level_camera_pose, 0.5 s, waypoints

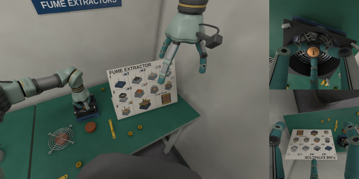R 127 217 323, 0 100 0, -99 0 17, 142, tips 0 -82 147, 71 41 147, -71 41 147. L -295 594 458, -1 100 1, 38 0 92, 35, tips 0 24 146, 25 -12 146, -21 -12 146. Base. Head 9 44. Camera 649, 0 70 71, 100 0 0
R532554331500600500401500517142t500500500i500500500m500500500 L426649364499600501538500592035t500500500i500500500m500500500 B500500500 E500500

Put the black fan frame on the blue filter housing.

R532554330500600500401500517142 L427649363499600500538501592020t500474487i464513479m529514482
